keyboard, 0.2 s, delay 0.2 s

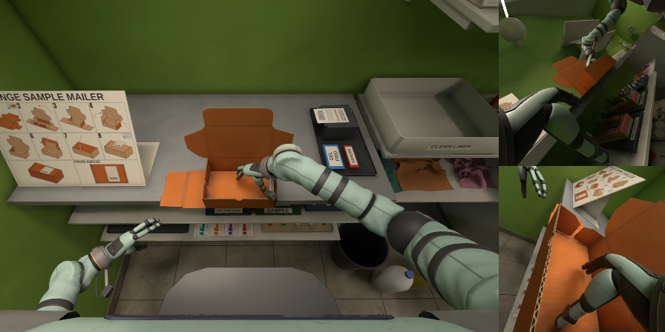R 7 616 359, 0 100 0, -84 0 54, 81, tips 13 -10 103, 17 89 104, 3 89 105. L -303 683 217, 48 72 50, -52 69 -50, 81, tips 13 11 103, 18 -89 104, 4 -90 105. Base. Head 0 54. Camera 1526, 0 82 57, 100 0 0

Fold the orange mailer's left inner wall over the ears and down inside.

L> d12 r18 w19 k1 e5 j6
